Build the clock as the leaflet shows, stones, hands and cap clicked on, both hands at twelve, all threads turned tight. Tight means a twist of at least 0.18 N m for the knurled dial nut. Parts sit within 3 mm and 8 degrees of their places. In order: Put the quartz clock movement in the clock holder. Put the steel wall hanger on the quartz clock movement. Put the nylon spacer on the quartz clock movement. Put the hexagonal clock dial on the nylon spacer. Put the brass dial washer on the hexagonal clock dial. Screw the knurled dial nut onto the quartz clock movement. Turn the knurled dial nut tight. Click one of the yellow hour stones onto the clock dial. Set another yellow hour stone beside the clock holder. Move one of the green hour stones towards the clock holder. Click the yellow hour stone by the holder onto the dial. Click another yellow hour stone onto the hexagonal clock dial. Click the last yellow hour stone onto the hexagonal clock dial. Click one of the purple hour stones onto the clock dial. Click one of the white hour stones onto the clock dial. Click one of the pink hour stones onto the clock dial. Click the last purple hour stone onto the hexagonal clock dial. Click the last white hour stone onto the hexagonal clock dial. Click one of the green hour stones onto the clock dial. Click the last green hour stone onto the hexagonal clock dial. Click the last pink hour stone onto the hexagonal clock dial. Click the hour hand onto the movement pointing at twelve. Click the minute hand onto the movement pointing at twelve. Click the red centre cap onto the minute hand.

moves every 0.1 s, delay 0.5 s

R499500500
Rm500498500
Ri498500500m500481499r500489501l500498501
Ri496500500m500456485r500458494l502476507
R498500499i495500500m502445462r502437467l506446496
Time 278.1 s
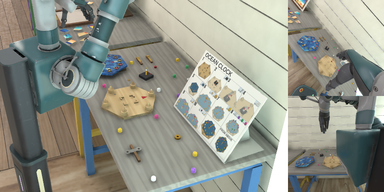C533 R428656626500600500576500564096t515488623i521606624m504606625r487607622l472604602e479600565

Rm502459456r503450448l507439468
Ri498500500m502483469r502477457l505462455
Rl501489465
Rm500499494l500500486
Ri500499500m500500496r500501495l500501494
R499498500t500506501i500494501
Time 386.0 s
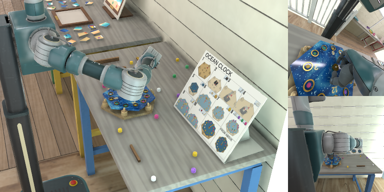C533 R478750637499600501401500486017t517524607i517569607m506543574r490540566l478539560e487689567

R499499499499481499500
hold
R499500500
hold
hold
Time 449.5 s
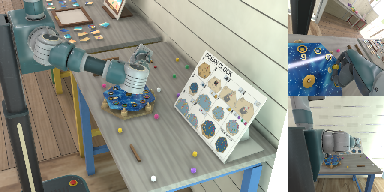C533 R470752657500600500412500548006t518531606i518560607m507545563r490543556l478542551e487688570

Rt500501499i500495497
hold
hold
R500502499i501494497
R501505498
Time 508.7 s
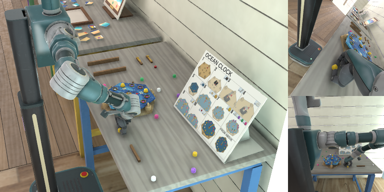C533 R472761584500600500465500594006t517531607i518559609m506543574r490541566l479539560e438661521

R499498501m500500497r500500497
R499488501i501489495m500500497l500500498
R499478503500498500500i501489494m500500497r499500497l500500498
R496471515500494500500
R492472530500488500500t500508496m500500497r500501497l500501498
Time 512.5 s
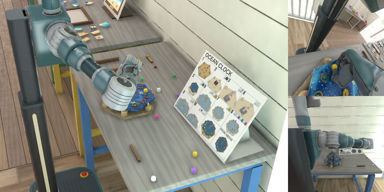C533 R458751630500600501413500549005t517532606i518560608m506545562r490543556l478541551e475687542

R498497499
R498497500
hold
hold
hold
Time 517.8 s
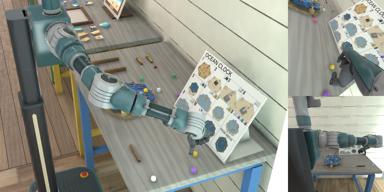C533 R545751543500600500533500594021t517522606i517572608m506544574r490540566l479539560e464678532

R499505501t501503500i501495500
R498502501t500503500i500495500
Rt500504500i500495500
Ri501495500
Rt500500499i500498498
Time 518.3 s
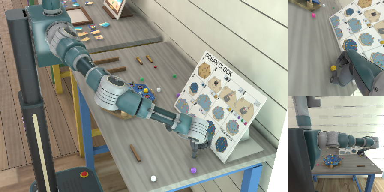C533 R548761547500600500533500594011t517527606i518564608m506544574r490540566l479539560e469682536

Rt501504497i501495496m500500498r500500498l500500498
Rt501508496i501492495m500500497r500500497
Rm500500497r500500497l501500497
Rt500508496i502489495m500500497r500500497l501501497
R499497501m500500497r500500497
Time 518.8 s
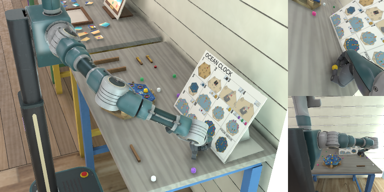C533 R548761547500600500533500594006t517530607i518559609m506544574r490540566l479539560e469683536

R499488501m500500497r500500497l500500498
R497478503500499500500m500500497r500500497l500500498
R489471512500495500500
R480471523500489500500m500500497r500501497l500501498
R471480533500484500500
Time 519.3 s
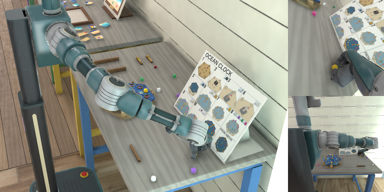C533 R548761547500600500533500594005t518532606i518560608m506544570r490540562l479539556e469683536

R467490539500482500500m500500497l500501498
R464497542500480501500
R464497542500480501500m500501498r500501499l500501499
R464496542501480501500
R464496541501480500500
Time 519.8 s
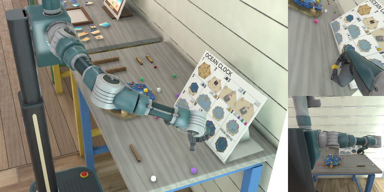C533 R543750552500600500524500597005t518532606i518560609m506544565r490540558l479540553e462676531

R464497542501480500500r499501499
R464497542500480501500
R464497542500480501500
R464497542500480501500
R464497542501480500500
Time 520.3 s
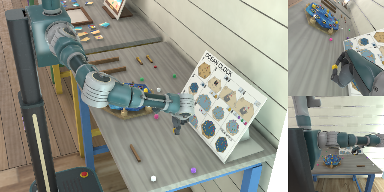C533 R526748572500600500490500599005t518532606i518560609m506545563r490542557l478541551e457673528

R464496543501480500500
R464497542500480501500e515505508
R464497542500480501500
R466497540500481500500
R468499536500483500500
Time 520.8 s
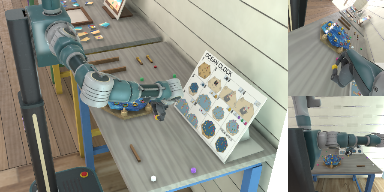C533 R508747592500600499456501590005t518532606i518560609m506545562r490542556l478541551e459674529

R477505525500488500500
R487510514501493501500
R495509505
hold
hold
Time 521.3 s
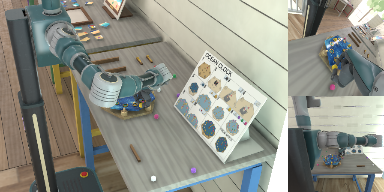C533 R490746612501600500429501570005t518532606i518560609m506545562r490542556l478541551e467678534

hold
hold
Rt499507496i502488493r500501499
hold
hold
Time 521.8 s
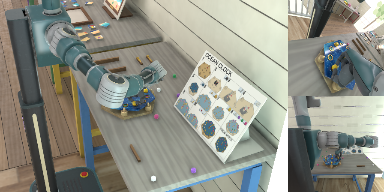C533 R486749617500600500423499563005t518532606i518560609m506545562r490542556l478541551e469680536

hold
hold
R499500500
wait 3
R500500502
R501501503
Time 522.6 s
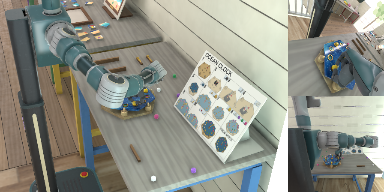C533 R486749617500600500423499563005t518532607i518560609m506545562r490543556l478542551e469680536

R501503503
R500504502
R499505501
R499506500
R499509500
R498511500
R498511500
R498509500t501508497i502489495
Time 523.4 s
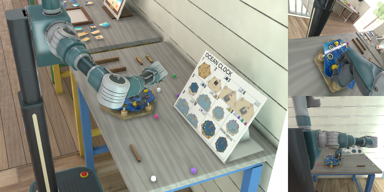C533 R487750618499600500423499563005t518532606i518560609m506545562r490543556l478542551e470681537

R498504500499500500500
R498498500
R498498500
hold
hold
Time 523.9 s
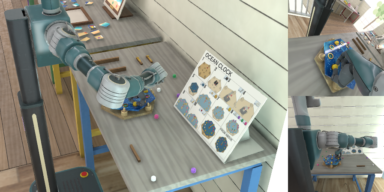C533 R487751618500600501423499564005t518532605i518561607m506545562r490543556l478542551e470681537

Rt500504498i501494497
R499499500t500500499i500500499
Rt500499500i500501500
R499497500t500498500i500502500
R500488499t500497501i500502500
R502480496500503500500t500496500i500503500
R509484484500509500500t499492500i499509499m500499504r500499504l500499502
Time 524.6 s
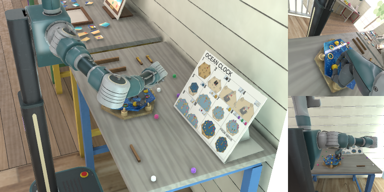C533 R487750618500600500423500564006t518532606i518561608m506545562r490543556l478542551e470681537

R515494470500516500500t499492501i499509499m500499506l501498505
R519501462500519500500t499495500m500500506r500498507l500499504
R520502461500519499500m500500506
R520502462500520499500m500500506r500501503l500500502
R520502462500520500500r500500502
R520502462500520500500r500500502
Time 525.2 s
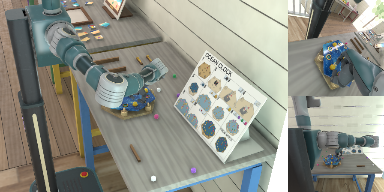C533 R490745612500600500431500572018t517524606i517570608m506544566r490542559l478540553e465677533

R520502462499519499500l500500502
R520502461499519499500r500500502
R520501462500520499500r500499501
R519501462500520500500l501500501
R519501462500520500500
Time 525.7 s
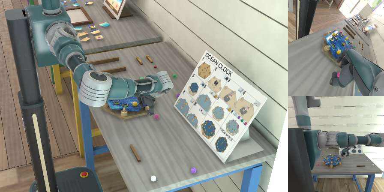C533 R500746594500600501456499590021t517522606i517572607m506544574r490541564l478540557e454671526

R519502462499519500500l501499501
R520502462499519499500
R520502463499520499500
R519501462500520499500
R519501462500520499500
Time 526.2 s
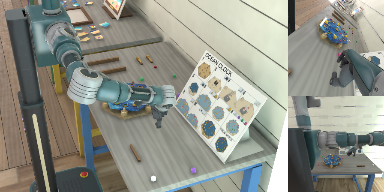C533 R511747575500600500489499599021t517522606i517572607m506544574r490540566l478540559e448667524

R519501462500519500500
R520501463499519500500
R520501463499519499500
R519501463499520499500
R519501463500520499500
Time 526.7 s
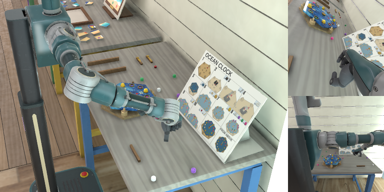C533 R522748556500600500523500597021t517522606i517572607m506544574r490540566l479539560e446666523

R519501463500520500500
R519501464499519500500
R516502470499516499500
R512502477499512499500
R505502488499507499500
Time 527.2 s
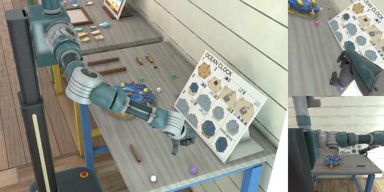C533 R533749537500600500554500584021t517522606i517572607m506544574r490540566l479539560e449668524

R501500496
hold
R499498501500500500500
hold
hold
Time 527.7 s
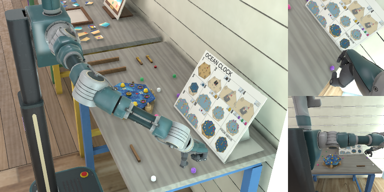C533 R542751522500600500575500566021t517522606i517572607m506544574r490540566l479539560e453672526

hold
hold
hold
R498499502
hold
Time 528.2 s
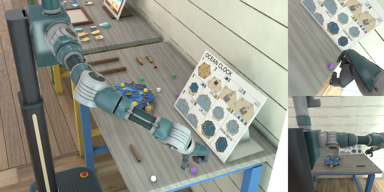C533 R542751521500600500576500565021t517522606i517572607m506544574r490540566l479539560e453672526

hold
hold
R503499505
R507499510
R507499510
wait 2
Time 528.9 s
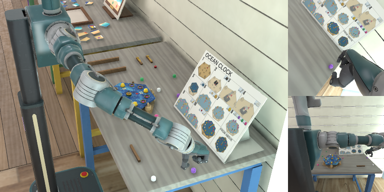C533 R542751521500600500576500565021t517522606i517572607m506544574r490540566l479539560e453671526

R498498500
hold
hold
hold
R499506501t500505500i500495500
